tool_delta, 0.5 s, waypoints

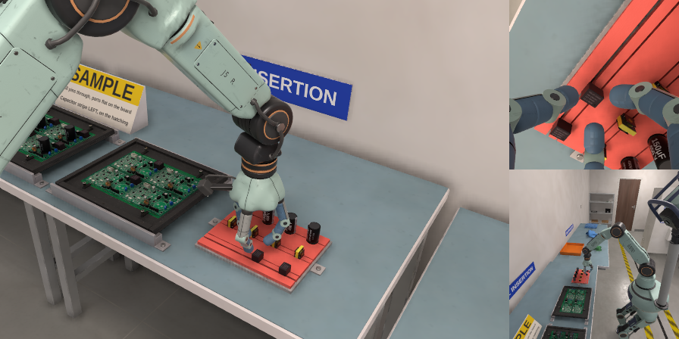R 27 619 738, 0 100 0, 43 0 90, 31, tips 0 -23 146, 20 11 146, -21 12 146. Base. Camera 682, 2 54 84, 100 -4 0

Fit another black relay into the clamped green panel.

R493498509500499514500t500501500i499499500m500500500 B500500500
